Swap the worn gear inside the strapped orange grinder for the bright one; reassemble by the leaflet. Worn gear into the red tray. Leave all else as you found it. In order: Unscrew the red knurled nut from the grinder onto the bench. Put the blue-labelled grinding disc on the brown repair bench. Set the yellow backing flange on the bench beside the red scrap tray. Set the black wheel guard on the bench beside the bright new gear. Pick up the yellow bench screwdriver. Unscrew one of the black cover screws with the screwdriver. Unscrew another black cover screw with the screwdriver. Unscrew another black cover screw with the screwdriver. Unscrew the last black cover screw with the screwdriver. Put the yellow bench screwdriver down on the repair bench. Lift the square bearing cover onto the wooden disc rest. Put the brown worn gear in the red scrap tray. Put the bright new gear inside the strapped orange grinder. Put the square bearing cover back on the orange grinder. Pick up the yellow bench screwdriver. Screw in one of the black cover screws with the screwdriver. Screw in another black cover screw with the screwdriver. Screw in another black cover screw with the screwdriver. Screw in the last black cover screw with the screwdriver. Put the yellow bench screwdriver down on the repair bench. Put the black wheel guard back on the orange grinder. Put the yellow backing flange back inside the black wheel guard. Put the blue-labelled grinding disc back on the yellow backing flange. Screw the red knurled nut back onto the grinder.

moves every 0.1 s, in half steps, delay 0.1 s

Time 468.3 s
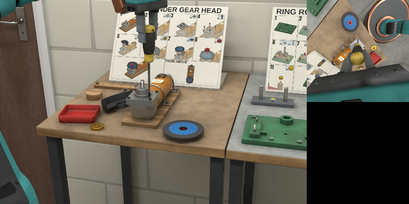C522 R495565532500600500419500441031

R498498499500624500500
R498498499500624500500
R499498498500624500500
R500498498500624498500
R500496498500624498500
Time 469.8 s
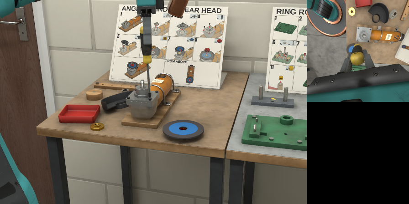C522 R495566532500600500483500598031

R500508498500364500500
R499508497500362500500
R499508497500360500500
R500508497500360500500
R502508499500360500500
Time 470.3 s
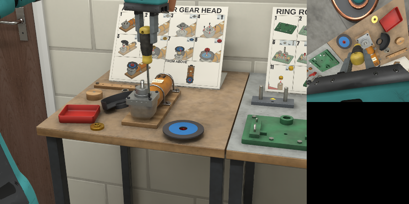C522 R495566532500600499407500536031

R499508498500360500500
R500508498500360500500
R500508498502360500500
R501508498501360502500
R501508498501360503500
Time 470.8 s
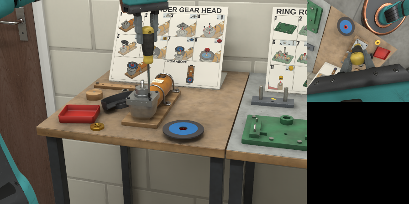C522 R494566531501600499422500437031

R501508498500360503500
R500508500501360502500
R500508500501368502500
R500508500501408502500
R500508500500452502500
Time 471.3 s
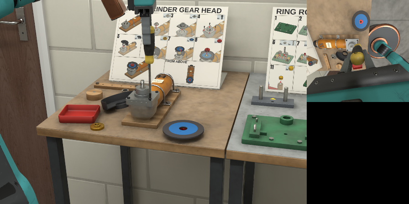C522 R495566531501600499507499400031

hold
R500508500502494502500
hold
hold
R498500500
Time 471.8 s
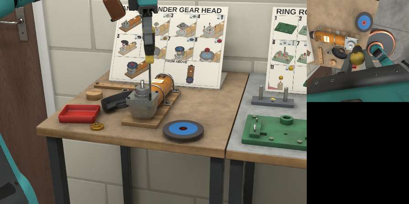C522 R495566531501600499514499401031

R498494500502506502500
R498492500502542502500
R498492498500584500500
R498494498500616500500
R498496498502626500500
